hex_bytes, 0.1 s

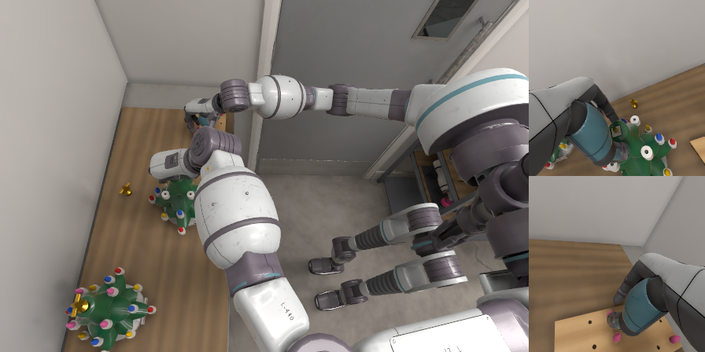R -154 910 640, -13 98 -17, -82 0 58, 8, tips 21 38 153, 23 78 156, 9 54 93. L -169 756 377, -2 99 14, 99 0 12, 26, tips 22 -26 153, 23 -88 155, 9 -55 79. Base. Camera 995, 9 88 46, 99 -10 0

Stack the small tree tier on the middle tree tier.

800800800800800800EF48008008008008008008008008008008027F9800800800C467FF8168008007E8800800800800800800800
